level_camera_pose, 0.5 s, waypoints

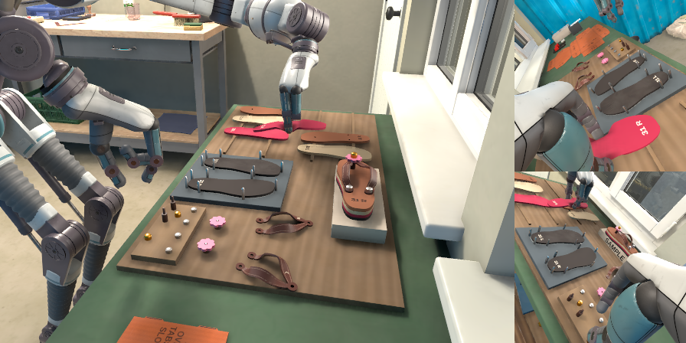R -211 328 607, -1 100 0, 95 0 32, 12, tips 22 35 153, 23 81 155, 8 55 93. L 85 367 960, 0 100 -1, 19 1 98, 16, tips 21 -32 153, 23 -84 155, 9 -54 91. Base. Camera 464, 0 47 88, 100 0 0
R447582402499600500595500532012t500500500i500500500m500500500 L521592490500600499519501598016t500500500i500500500m500500500 B500500500

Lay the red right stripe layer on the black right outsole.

R447582402500600500595500532012 L494592450500600499519501598014t501498500i500501500
